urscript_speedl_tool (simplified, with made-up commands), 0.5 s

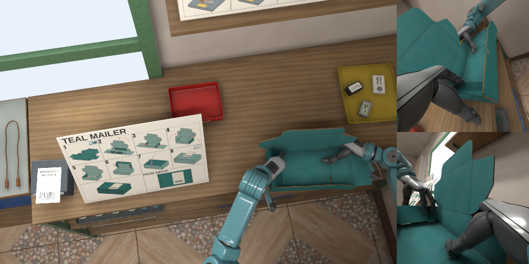R 408 1365 379, -83 55 -10, -46 -55 70, 70, tips 22 7 122, 21 92 125, 4 92 125. L 229 1348 296, -3 100 7, -70 3 -71, 85, tips 15 2 126, 21 -95 127, 5 -102 126. Base. Camera 2196, 0 95 31, 100 0 0

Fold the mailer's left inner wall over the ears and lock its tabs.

right: speedl(in_tool([0.000, 0.000, 0.000, 0.00, 0.00, 0.00]), a=5)
right: rq_move(32)
right: set_thumb([-0.002, 0.000, -0.001])
right: set_index([0.000, 0.000, 0.000])
right: set_middle([0.000, 0.000, 0.000])
left: speedl(in_tool([-0.024, -0.018, 0.012, 0.29, -0.46, 0.57]), a=5)
left: rq_move(31)
left: set_thumb([0.000, -0.002, 0.000])
left: set_index([0.000, 0.000, 0.002])
left: set_middle([0.000, 0.000, 0.000])
set_base([0.000, 0.000, 0.000])
